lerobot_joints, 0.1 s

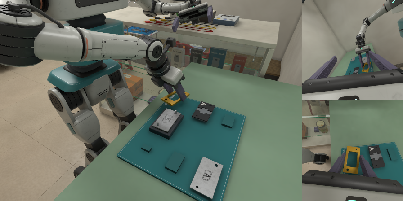R joints 84 25 -106 102 -99 41 -1, 433 62 53, 9 53 -84, 99 -17 0, 55. L joints -33 56 33 119 -37 60 -97, 373 243 269, 39 -92 -7, -87 -35 -34, 128. Torso joints 350. Base. Camera 714 -469 457, -49 64 -59, 80 60 -1
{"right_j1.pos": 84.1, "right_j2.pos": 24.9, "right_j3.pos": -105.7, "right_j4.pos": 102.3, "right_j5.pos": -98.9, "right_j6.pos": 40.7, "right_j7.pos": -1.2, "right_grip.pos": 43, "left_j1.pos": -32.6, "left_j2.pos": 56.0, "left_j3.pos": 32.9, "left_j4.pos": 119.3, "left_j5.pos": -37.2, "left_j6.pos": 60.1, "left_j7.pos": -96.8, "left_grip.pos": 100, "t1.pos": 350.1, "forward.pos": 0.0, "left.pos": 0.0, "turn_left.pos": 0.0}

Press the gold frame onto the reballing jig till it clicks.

{"right_j1.pos": 86.8, "right_j2.pos": 26.1, "right_j3.pos": -105.7, "right_j4.pos": 107.1, "right_j5.pos": -106.2, "right_j6.pos": 42.5, "right_j7.pos": 14.6, "right_grip.pos": 33, "left_j1.pos": -32.7, "left_j2.pos": 56.0, "left_j3.pos": 33.1, "left_j4.pos": 119.4, "left_j5.pos": -37.2, "left_j6.pos": 60.0, "left_j7.pos": -96.6, "left_grip.pos": 100, "t1.pos": 349.1, "forward.pos": 0.0, "left.pos": 0.0, "turn_left.pos": 0.0}
